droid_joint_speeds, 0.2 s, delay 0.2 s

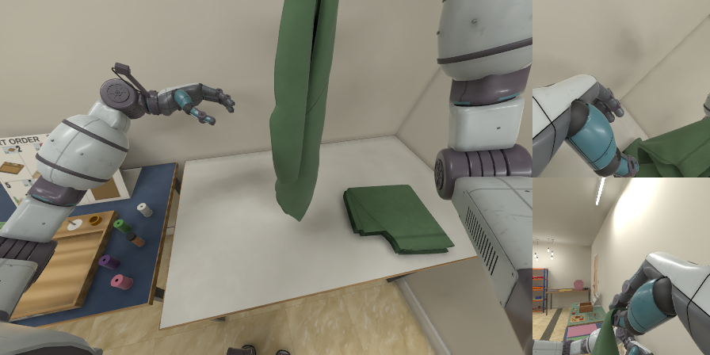R joints 93 24 -19 98 -58 78 -172, 581 -28 724, -45 68 -57, 29 72 63, 0, tips 21 45 154, 35 61 155, 5 60 153. L joints 52 50 -14 106 116 -60 31, 661 196 393, -32 -91 -26, -94 33 0, 74, tips 21 -10 153, 30 -104 154, 6 -105 155. Torso joints 481. Base. Camera 193 9 661, 65 7 -76, 11 -99 0

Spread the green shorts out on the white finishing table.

[-0.02, 0.12, -0.01, 0.17, -0.21, -0.19, 0.18, 1.00, 0.000, 0.000, 0.000, 0.000, 0.000, 0.000, 0.000, 0.000, 0.000, -0.06, 0.03, 0.03, 0.10, -0.03, 0.11, 0.12, 0.46, 0.000, -0.006, 0.000, 0.000, -0.005, 0.000, 0.000, -0.007, 0.000, 0.000, 0.000, 0.000, 0.00]
